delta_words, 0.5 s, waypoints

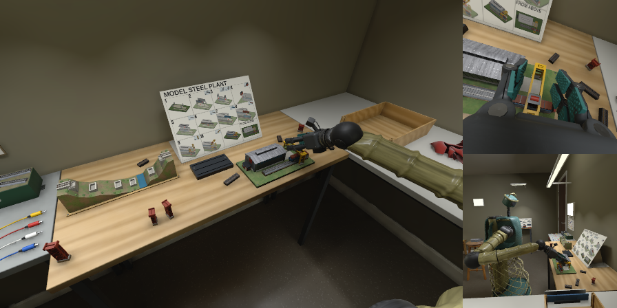R 264 483 706, -39 59 71, 88 0 48, 56. Base. Head -22 38. Camera 573, 0 61 79, 100 0 0

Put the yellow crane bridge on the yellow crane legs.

R left 3 up 86 near 25 B500500500
